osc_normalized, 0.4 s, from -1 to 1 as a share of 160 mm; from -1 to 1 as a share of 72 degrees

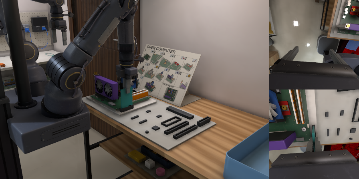R 409 -123 884, 0 0 -100, -2 -100 0, 6. L 315 348 1073, 0 0 -100, 0 -100 0, 110. Base. Camera -345 -1014 1315, 63 70 -34, 74 -67 0

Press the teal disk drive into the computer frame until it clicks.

[-0.001, 0.000, -0.025, 0.000, 0.000, 0.000, 1.00, 0.000, 0.000, 0.000, 0.000, 0.000, 0.000, -1.00, 0.000, 0.000, 0.000]
